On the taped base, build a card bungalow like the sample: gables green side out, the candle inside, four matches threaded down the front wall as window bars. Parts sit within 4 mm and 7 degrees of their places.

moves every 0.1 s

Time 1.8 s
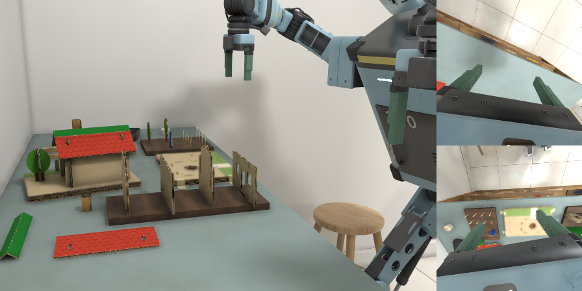C514 R516533590499600500545500411110e566492648 L572537391500600499544500410110e648497392

hold
R500497500 L500497500e499505498
R500489500e503487500 L500489500e496513495
R501480500500500501500e505476499 L500480500e493513495
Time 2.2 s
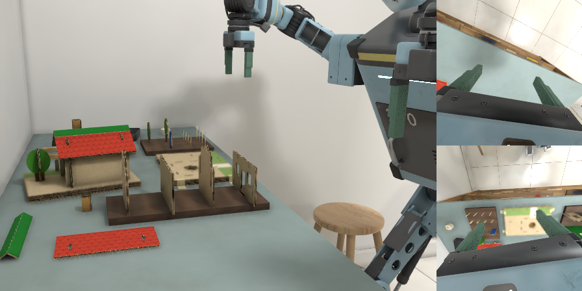C514 R516530590499600500545500411110e566489648 L572534391499600499544500410110e647499391

R501474500e506470499 L501474500499500501500e492507497
R500472500e505469498 L501472500e491502500
R500476501e504471498 L500475500e491498502
R500479500e504473499 L499479500e491496503
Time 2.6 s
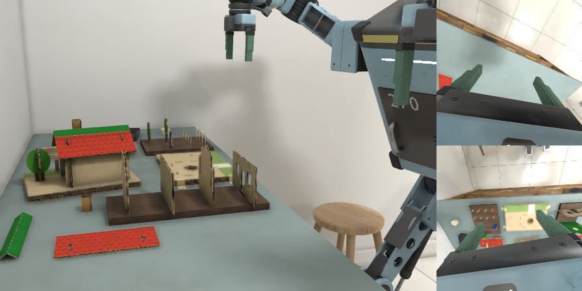C514 R516518591498600500545500411110e568476647 L572522391498600499544499410110e643500391

R499482500e503473499 L500483500e494493503
R499489500e502475499 L500490500501500499500e498489503
R499498500500500499500 L499499500
hold
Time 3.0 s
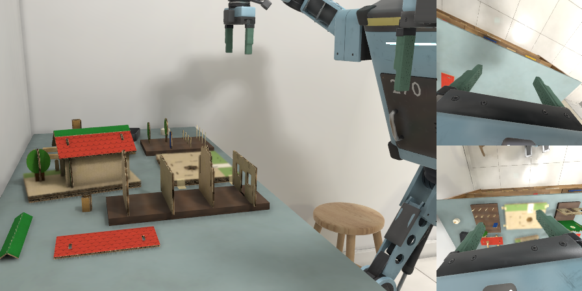C514 R516515590500600500545500411110e569467646 L572519391499600500544500410110e642497392

hold
hold
hold
L500501504500505500500e501496500
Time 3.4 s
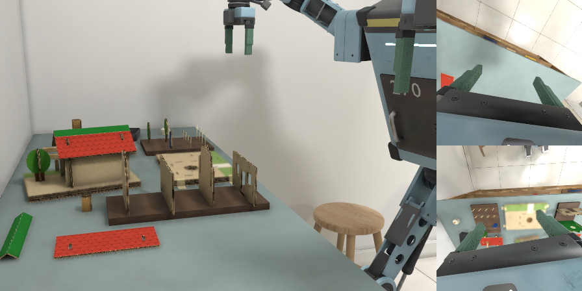C514 R516515590499600500545500411110e569467646 L572519392499600500544500410110e642497392

L500505509500510500500e505494499
L501507515500515500500e506491499
L501510519500518500500e507491499
L501510522500522500500e507493499
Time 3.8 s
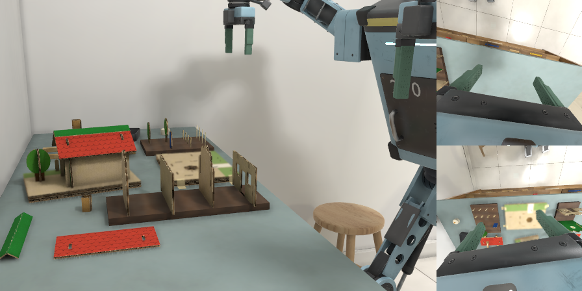C514 R516515590499600500545500411110e569467646 L572523398499600499521499402110e644494392

L501514525500525499500e501500500
L501512526501526500500e499503500
L500513526501526500500
L501517526501526500500
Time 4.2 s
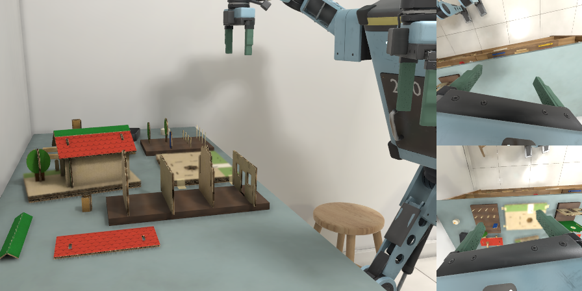C514 R516515590500600500545500411110e569466646 L572529410500600500482500402110e645495392

L501512527500527500500
L501513526500526500500
L501514526501526500500
L501513526501526500500
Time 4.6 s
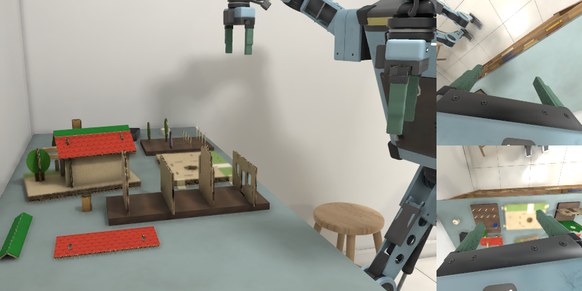C514 R516515590499600500545500411110e569466646 L573535421500600500445500417110e642498392

L501513525500525500500e492504502
L500512523500523500500e493501502
L501511520500521500500
L501508517500517500500
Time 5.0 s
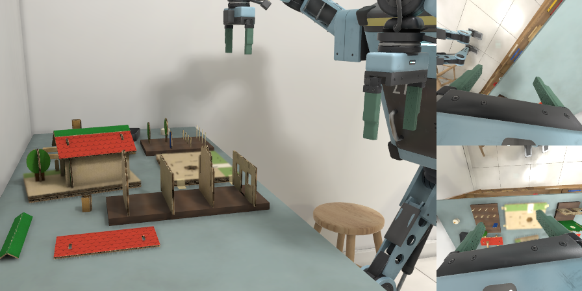C514 R516514590499600499545500411110e569467646 L573540431500600500420500440110e639499393

L501508513500513500500
L500505509500509500500
L500503507501507500500
L500503506501506500500
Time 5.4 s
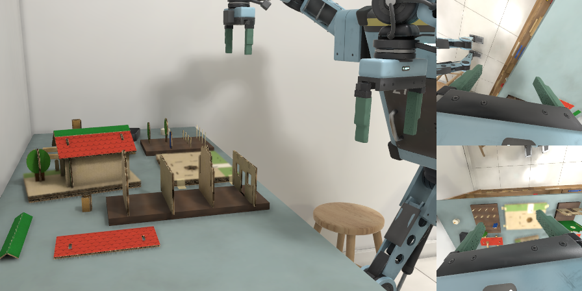C514 R516515590499600500545500411110e569467646 L573542435500600500413500451110e637501394

L500503506500506500500
L500502504
hold
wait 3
R500501502
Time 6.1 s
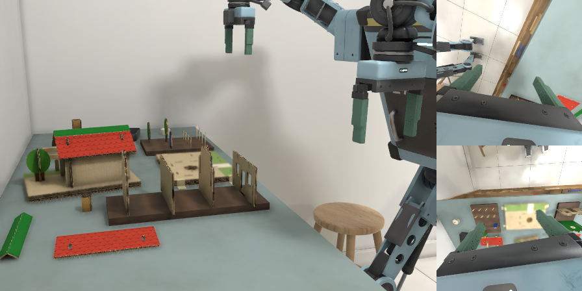C514 R516515590499600500545500411110e569467646 L573543436500600500411500455110e636501394

R501503505499499500500
R501504508499498500500
R501506510499497499500e505508507
R502507511498497499500e506509508
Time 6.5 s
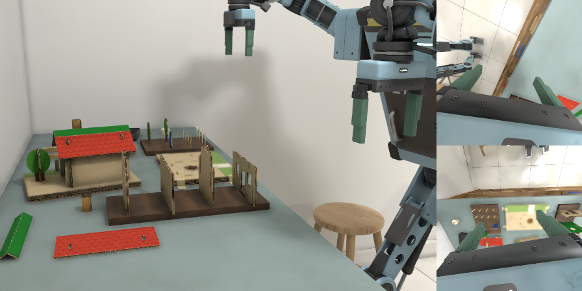C514 R516516593500600498548499412110e570470649 L573543436500600500411500455110e636502394

R503509512498496499500e506513510
R503511512498495499500e505516511
R503515511497494499500e505519511
R503516509496492499500e504522511
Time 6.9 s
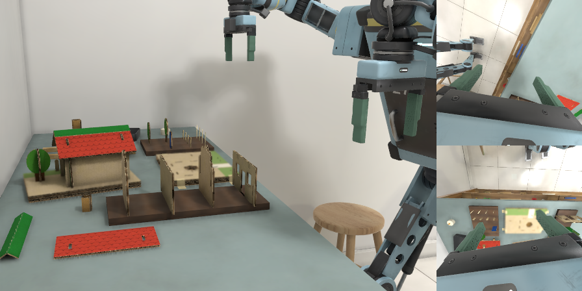C514 R517521598501600494554494416110e572477654 L573543436500600500411500455110e636501394

R504518507496490499500
R504519504497489499500
R504521499496488498500e497526505
R503521495496486498500e494528503
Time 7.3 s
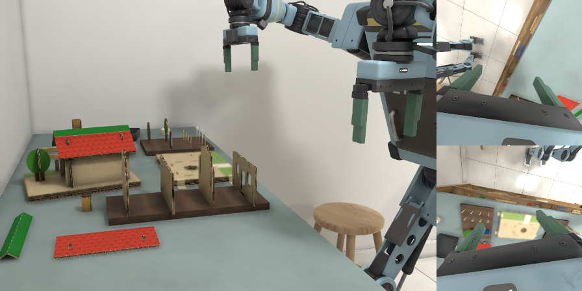C514 R519529600505599489567489426110e572488657 L573543436500600500411500455110e636501394

R503521491496484499500e492529501
R503520487496483500500e491527499
R503519482496481500500e487526496
R502517479497480501500e484526492
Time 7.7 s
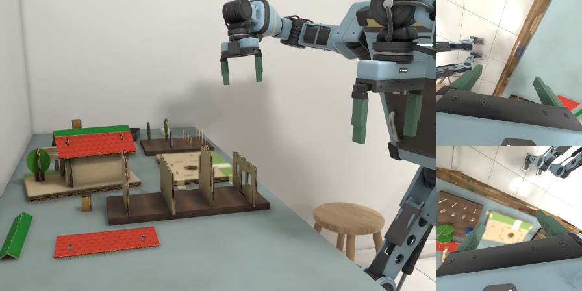C514 R520538594509598485583484447110e568500657 L573543436500600500411500455110e636502394

R502515476498479501500e482523490 Le499500500
R502513474498478502500e480518487
R501510470498476503500e478517484
R501508471499477503500e479513484
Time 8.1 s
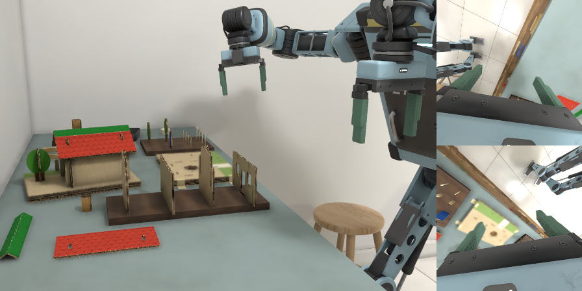C514 R521543583511598485596486477110e560509651 L573543436500600500411500455110e636502394

R501506473501478503500e479508483
R501503474501479504500e479505481
R501500475501480505500e481502482
R502500478502481505500e483499483
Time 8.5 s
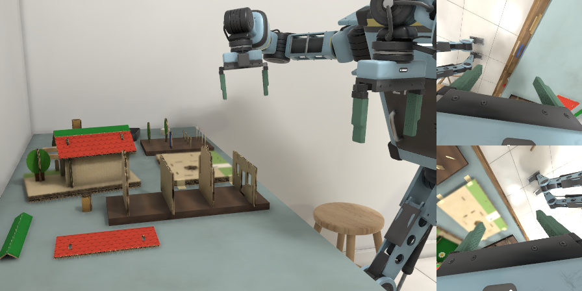C514 R521545572509599490599492509110e551511643 L573543436500600500411500455110e636502394

R501499480503482504500e483497482
R500497482503484504500e486495485
R500498485503486504500e488495486
R501498488503488504500e491495490
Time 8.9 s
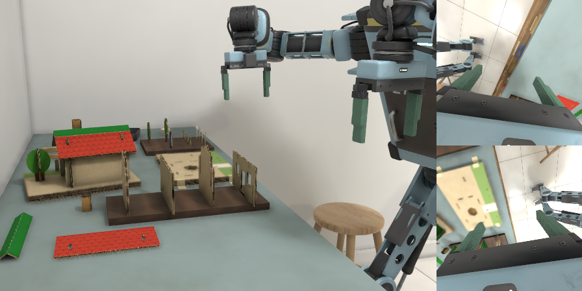C514 R522544564504600496594497533110e545509636 L573543436500600500411500455110e636501394

R501498490502490503500e492495490
R500497493502493502500e494496493
R500498495502495502500e495497493
R500499497501497501500
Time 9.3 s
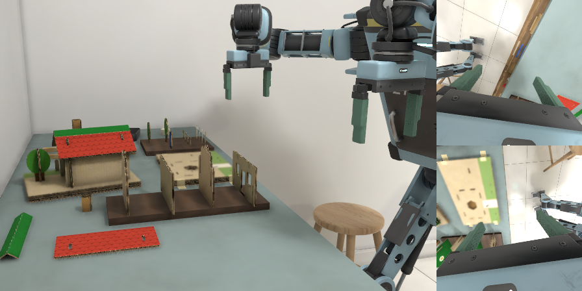C514 R522543561500600500590500544110e542508633 L573543436500600500411500455110e636502394

hold
hold
hold
hold
B501498499
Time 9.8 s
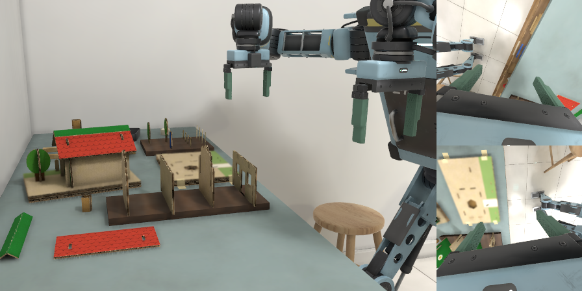C514 R522543560500600500590500544110e542508632 L573543436500600500411500455110e636502394

B504494497
B508489495
B512484494
B516479492
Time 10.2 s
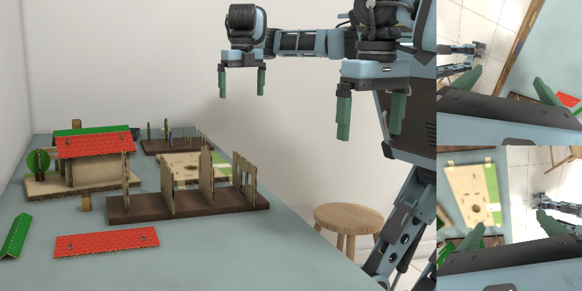C514 R517543565500600500590500543110e538508636 L566543440500600500410500456110e630502396

B519475489
B521472488
B523469487
B525466486
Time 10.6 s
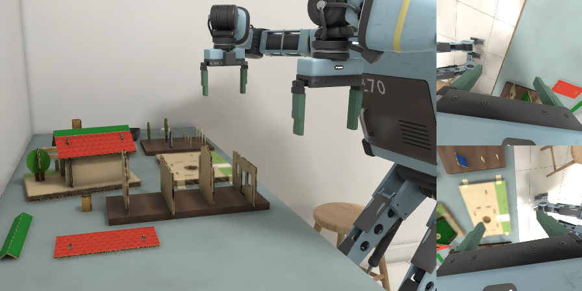C514 R504543577500600500592500540110e529508647 L548543450500600500409500460110e612502404

B526464484
B527463484
B527463484
B527463484
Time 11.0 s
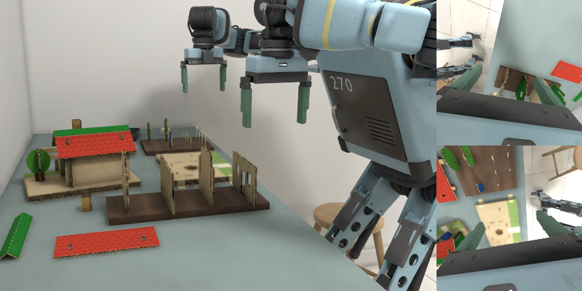C514 R488543594500600500594500535110e517508662 L526543465500600500407500464110e588502415

B527464485
B526465485
B524467486
B522470487
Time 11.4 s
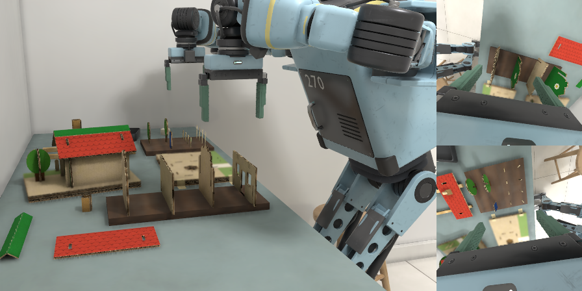C514 R474543610500600500595500531110e506508677 L507543479500600500405500468110e566502427

B519474489
B516478491
B513482492
B510487494
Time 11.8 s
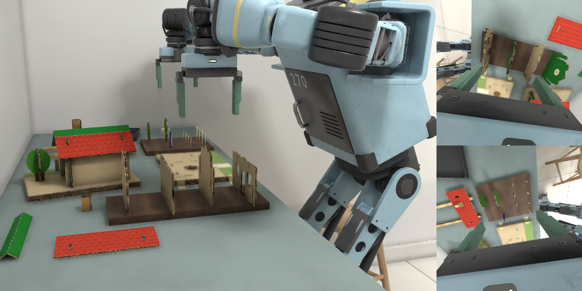C514 R466543620500600500596500528110e499508687 L495543489500600500404500471110e552502435

B507491496
hold
hold
hold
